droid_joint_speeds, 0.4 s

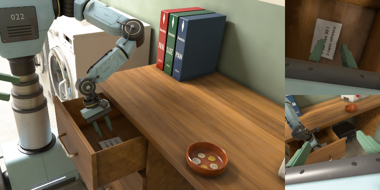R joints 18 29 -10 124 -101 65 -33, 430 -100 942, 39 88 -28, 92 -38 7, 110. L joints 76 37 -121 110 39 -72 93, 404 215 645, 35 22 -91, 3 -97 -23, 40. Torso joints 185. Camera 1209 -158 1340, -71 49 -50, 54 84 6

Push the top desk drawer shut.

[0.00, 0.00, 0.00, 0.00, 0.00, 0.00, 0.00, 0.00, 0.11, 0.00, 0.03, 0.12, 0.12, -0.13, -0.02, 0.68, 0.000]
